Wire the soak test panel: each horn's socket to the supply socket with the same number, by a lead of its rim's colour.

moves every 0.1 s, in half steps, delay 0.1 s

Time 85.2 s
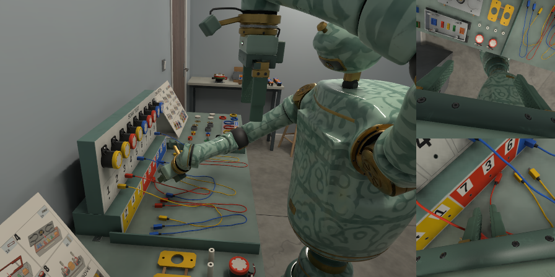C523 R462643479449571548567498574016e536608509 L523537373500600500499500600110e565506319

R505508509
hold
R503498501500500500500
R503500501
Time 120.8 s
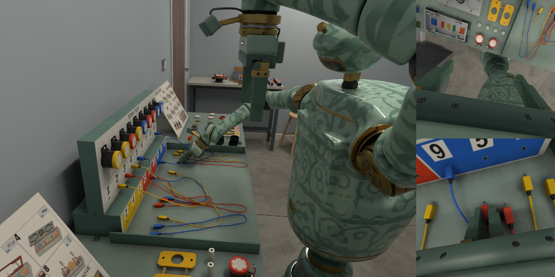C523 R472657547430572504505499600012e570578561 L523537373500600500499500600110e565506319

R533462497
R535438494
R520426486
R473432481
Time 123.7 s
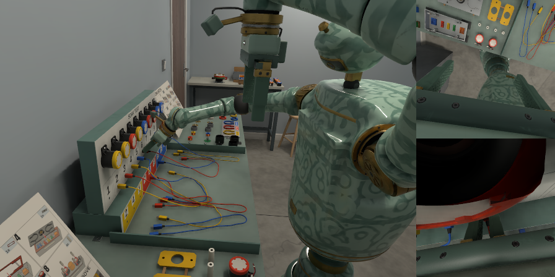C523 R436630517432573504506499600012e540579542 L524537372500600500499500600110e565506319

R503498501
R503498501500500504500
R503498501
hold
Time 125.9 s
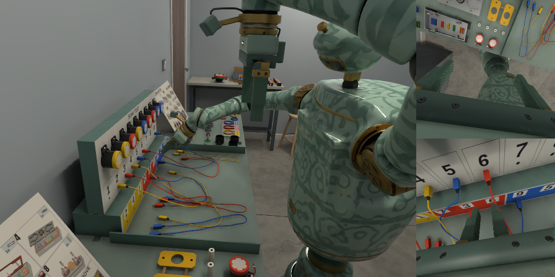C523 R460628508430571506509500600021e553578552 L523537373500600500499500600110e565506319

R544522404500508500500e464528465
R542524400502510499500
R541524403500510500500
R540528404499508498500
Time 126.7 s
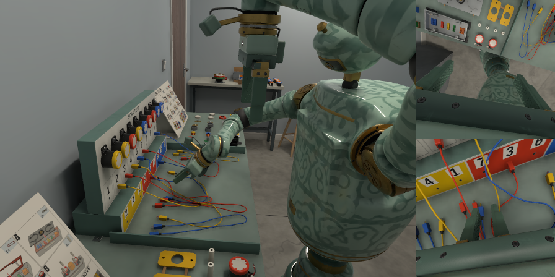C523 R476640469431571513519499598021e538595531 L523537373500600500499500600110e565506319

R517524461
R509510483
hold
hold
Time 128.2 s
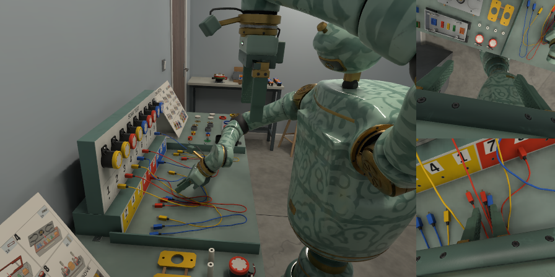C523 R477643468431571512516499599018e539596530 L523537372500600501499499600110e565506319

R445528533500492500500
R437536519e489492493
R438536508
R453526494
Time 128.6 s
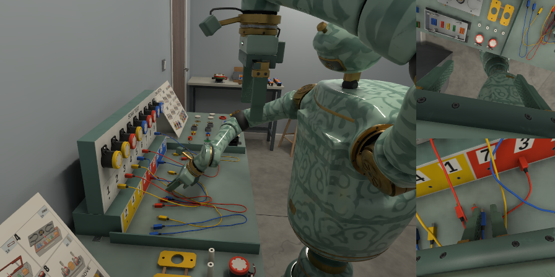C523 R464651473430571509512499599018e537595530 L523537372500600500499500600110e565506319

R471516482
R484506472500500500500
R489504469
R493514479
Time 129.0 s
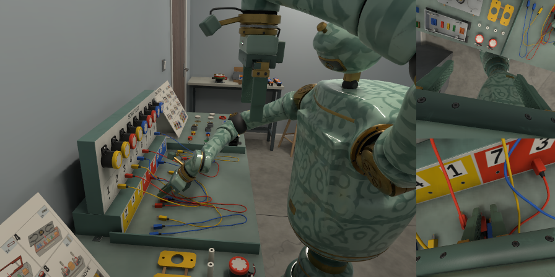C523 R460653468431571509512499599018e534596524 L523537373500600500499500600110e565506319

R498524492
R502518499
hold
hold
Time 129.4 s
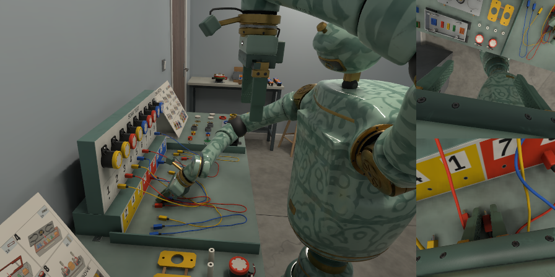C523 R459656467431571510512499599018e534598522 L523537373500600500499500600110e565506319

R502500499500500500482
hold
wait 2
R498498501
R489498501
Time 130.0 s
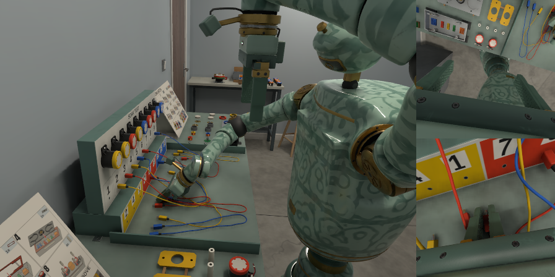C523 R459656467431571510512499599012e534598522 L523537373500600500499500600110e565506319

R480498502
R475498500
R478498498500500500510e490490490
R487498501500500500507
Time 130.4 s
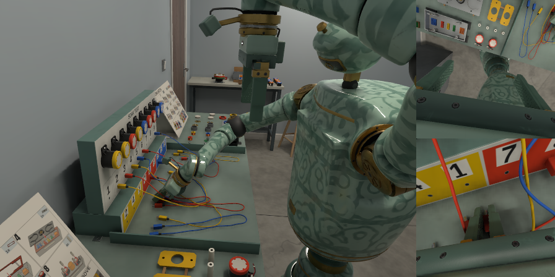C523 R455656467431571510513499599022e533597520 L523537373500600500499500600110e565506319

hold
hold
R504498500
R511500499
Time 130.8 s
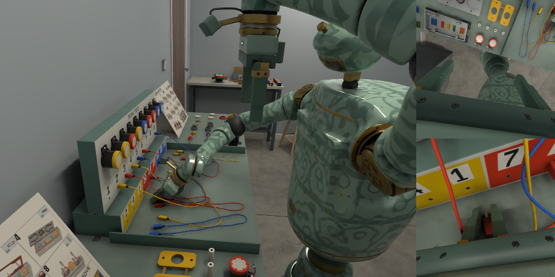C523 R455656467431571510513499599019e532597520 L523537373500600500499500600110e565506319

R519500496
R521500497
R521498497
R513500499
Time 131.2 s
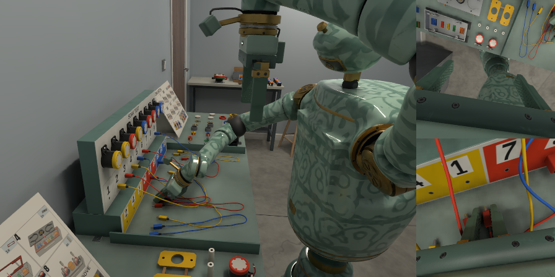C523 R459656467431571509512499599019e534598521 L523537373500600500499500600110e565506319

hold
hold
hold
R506500499
R509500500500502500481
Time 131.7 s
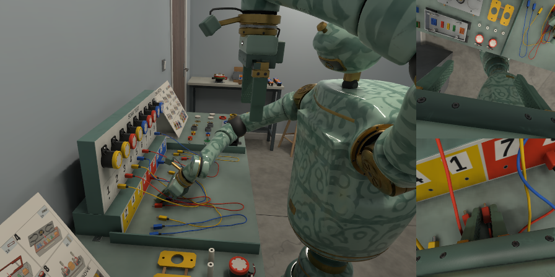C523 R459657467431571510512499599019e534598522 L523537373500600500499500600110e565506319

R507500501
hold
hold
R502496499
R501482502
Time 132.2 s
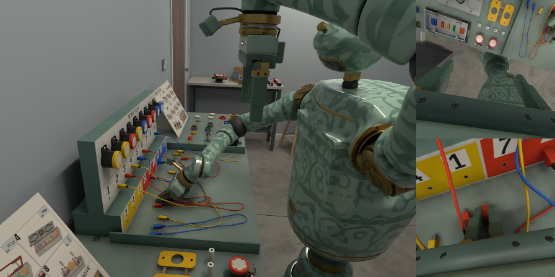C523 R460657467431571510513499599012e534598522 L523537373500600500499500600110e565506319

R498462504
R490442510500496500500e493468520
R481436520500494500500e492460527
R467460539500490500500e500464532
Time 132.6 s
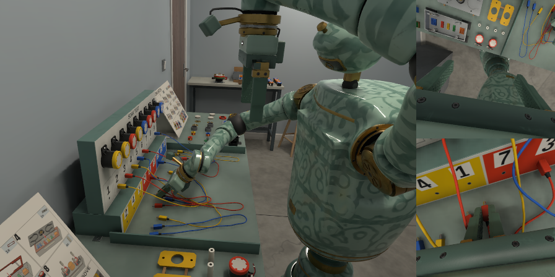C523 R458648468431571509512499599012e533593526 L523537373500600500499500600110e565506319

R460492555500488500500
R471502558
R490498547
R501496527
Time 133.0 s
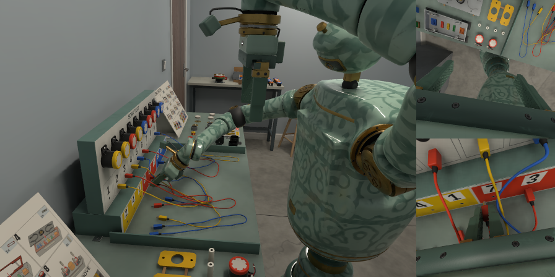C523 R452645479430572505506499600012e535589532 L523537373500600500499500600110e565506319

hold
hold
hold
R498512501499500503500
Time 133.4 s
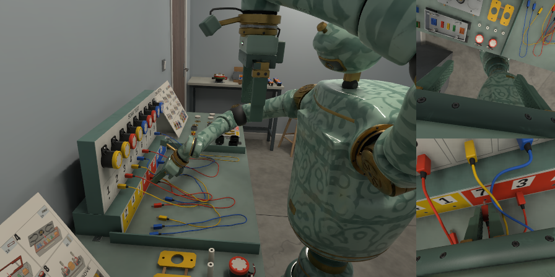C523 R452645481430572505506499600012e536589533 L523537373500600500499500600110e565506319

R496524500500500504500
R494530501
R493524499
R493514499
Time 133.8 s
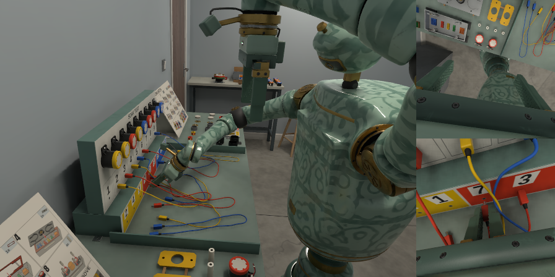C523 R451651481429570505506499600012e536592531 L523537373500600500499500600110e565506319

R492504502
R488500502
R485500502
R484498500
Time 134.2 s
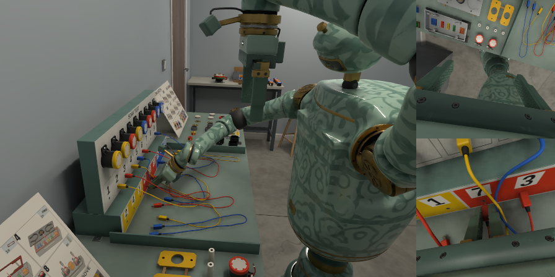C523 R448651481429570505506499600012e535592530 L523537373500600500499500600110e565506319

R485498502
R488498502
hold
hold
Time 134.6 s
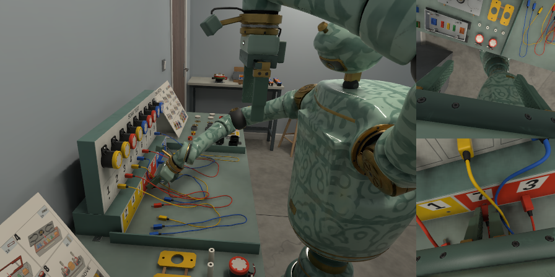C523 R447651481430571505506499600012e535592529 L523537373500600500499500600110e565506319

R488498502
R483498503
R482498501
R483498503e492492493
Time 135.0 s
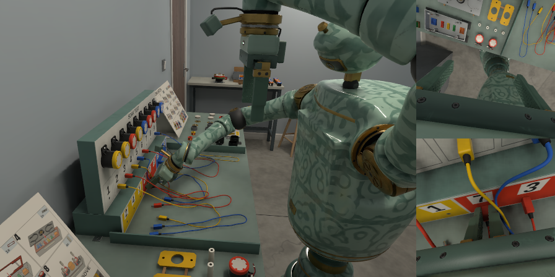C523 R446651481430571505506499600012e534592528 L523537373500600500499500600110e565506319

hold
R483498503
hold
hold
R492498502
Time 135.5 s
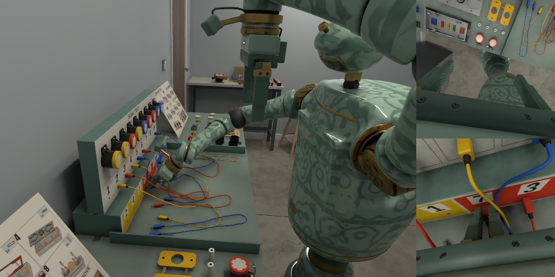C523 R446651481430572505505499600012e533591528 L524537373500600500499500600110e565506319

R500498500
R503498501
hold
hold
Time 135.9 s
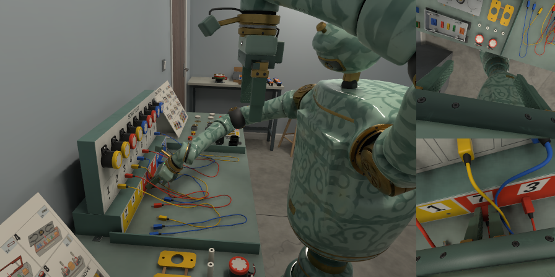C523 R446651481429570505506499600012e534591529 L523537373500600500499500600110e565506319

hold
R500498500500500500510
R500498500500500500509
R504494500
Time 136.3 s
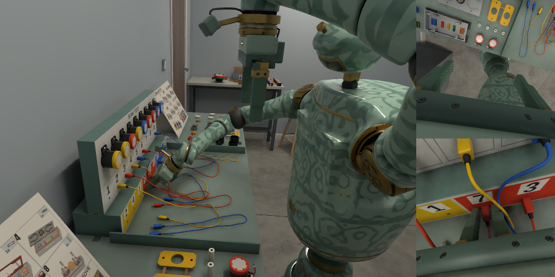C523 R446651481429570505506499600022e534591529 L523537373500600500499500600110e565506319

R518478499
R533460497
R554446490500502500500
R572444482500504500500
